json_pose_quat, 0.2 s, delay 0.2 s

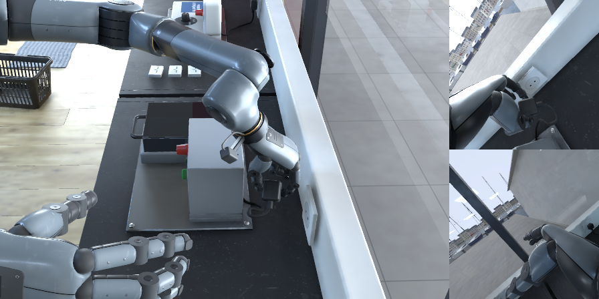R 467 -362 422, 61 74 -30, 77 -64 1, 96, tips 17 -13 122, 29 106 124, 6 107 125, -18 107 121. L 661 47 122, -10 18 -98, -99 2 11, 17, tips 16 -25 123, 26 -71 125, 6 -45 64, -13 -42 57. Camera 543 -705 758, 3 81 -59, 100 -3 1
{"right": {"position": [0.467, -0.362, 0.422], "rotation": [0.251, -0.727, -0.345, -0.538], "gripper": 0.096, "thumb": [0.017, -0.013, 0.122], "index": [0.029, 0.106, 0.124], "middle": [0.006, 0.107, 0.125], "ring": [-0.018, 0.107, 0.121]}, "left": {"position": [0.661, 0.047, 0.122], "rotation": [0.028, -0.693, 0.714, 0.101], "gripper": 0.017, "thumb": [0.016, -0.025, 0.123], "index": [0.026, -0.071, 0.125], "middle": [0.006, -0.045, 0.064], "ring": [-0.013, -0.042, 0.057]}}

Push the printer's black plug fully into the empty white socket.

{"right": {"position": [0.467, -0.362, 0.423]}, "left": {"position": [0.662, 0.031, 0.135], "rotation": [0.153, -0.527, 0.832, 0.082], "gripper": 0.001, "thumb": [0.024, -0.066, 0.104], "index": [0.023, -0.027, 0.102]}}
